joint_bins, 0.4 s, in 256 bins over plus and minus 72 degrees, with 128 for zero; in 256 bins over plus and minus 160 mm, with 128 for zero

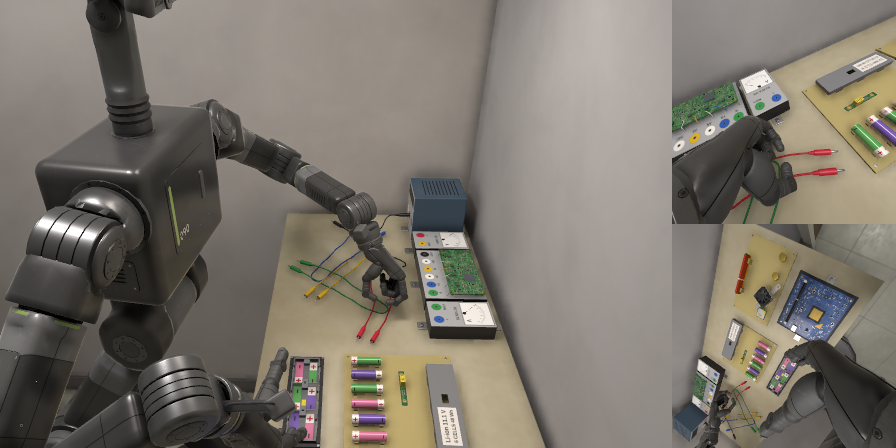R joints -11 49 30 133 91 -95 120, 302 -264 251, 19 94 -29, 23 -33 -92, 96, tips 15 -12 123, 21 106 124, 4 106 125, -13 107 122, -28 104 102. L joints 20 54 -42 114 47 -57 55, 395 198 43, -17 -39 -90, -98 -1 19, 9, tips 18 -30 106, 18 -64 108, 7 -44 74, -10 -40 66, -21 -39 59. Torso joints 373. Base. Camera 441 -748 835, -13 84 -52, 99 16 1

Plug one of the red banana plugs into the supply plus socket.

128 128 128 128 128 128 128 255 128 128 128 128 128 128 128 128 128 128 128 128 128 128 128 135 120 118 118 141 135 95 24 128 128 128 128 128 128 128 128 128 128 128 128 128 128 128 128 128 128 128
